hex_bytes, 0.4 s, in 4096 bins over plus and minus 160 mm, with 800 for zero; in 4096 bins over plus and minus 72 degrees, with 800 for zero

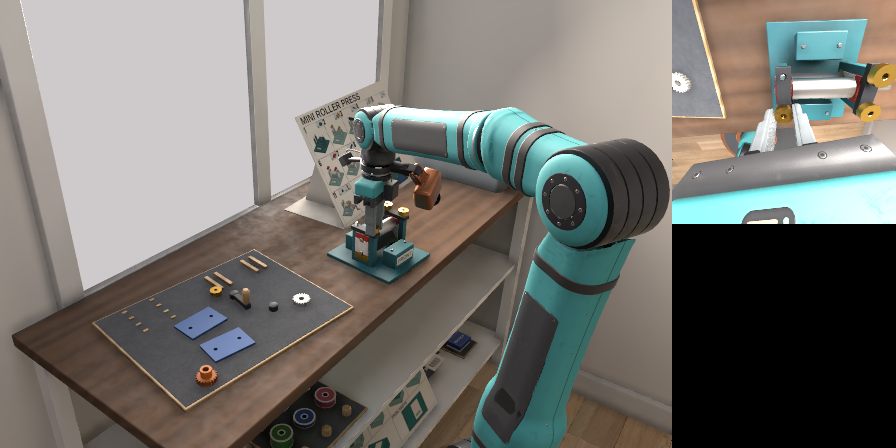R 92 627 1156, 1 100 0, 49 -1 87, 24. Camera 740, 1 47 88, 100 -2 0

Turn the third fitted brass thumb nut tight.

7F87FF7FF7FC7FF7F7ACB
